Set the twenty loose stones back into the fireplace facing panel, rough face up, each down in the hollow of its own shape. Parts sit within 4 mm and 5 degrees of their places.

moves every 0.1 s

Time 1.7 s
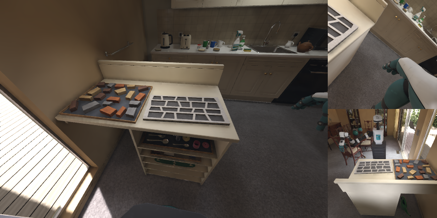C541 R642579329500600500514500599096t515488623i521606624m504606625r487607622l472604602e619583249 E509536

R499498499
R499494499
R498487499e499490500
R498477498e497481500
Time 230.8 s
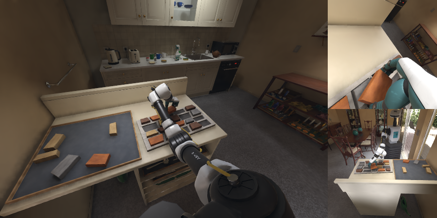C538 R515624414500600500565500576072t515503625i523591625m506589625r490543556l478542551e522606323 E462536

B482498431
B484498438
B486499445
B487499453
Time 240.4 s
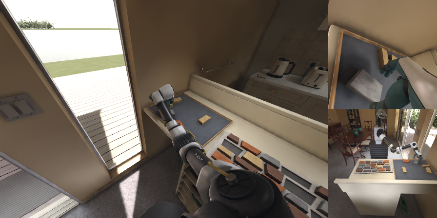C538 R511624417520598502494500600068t515505625i523588625m506588626r490540566l478539560e527608322 E462536

hold
R499502500500501500500
R498507501
R497513502500501500500
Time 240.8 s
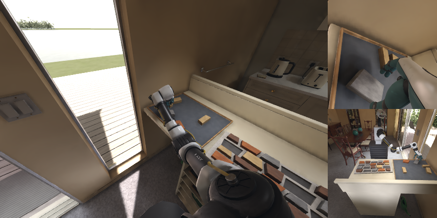C538 R511626418520598501494500600068t515505625i523588625m506588626r490540566l478539560e526608322 E462536

R498516501500501500500
R499518500
R500516499
R500513498
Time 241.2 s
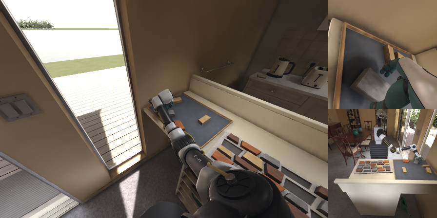C538 R510634418520598501495500600068t515505625i523588625m506588626r490540566l478539560e526609321 E462536

R500510498
hold
R500501499
hold
hold
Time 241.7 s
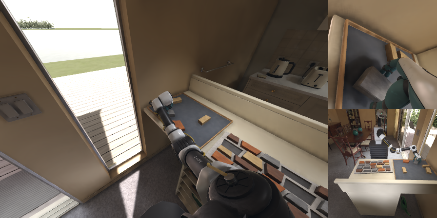C538 R510636418520598501495500600068t515505625i523588625m506588626r490540566l478539560e526610320 E462536

hold
Rt500511500i500488500m500488500
hold
Rt500510500i500489500m500488500
Ri500498500m500497499
Rt501523496i499490498m500489496r500500498l501500498
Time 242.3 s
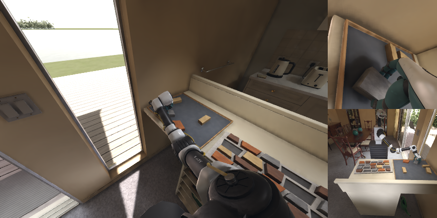C538 R510636418520598501495500600054t515511625i524580626m506580626r490540566l478539560e526610320 E462536

Rt503540489i499482496m500482493r500500497
R500495498t504545486i498479496m499479493l501500497
R500491498t504546485i498476495m499475493r500500497
R500482499i498475495r500500497l501500497
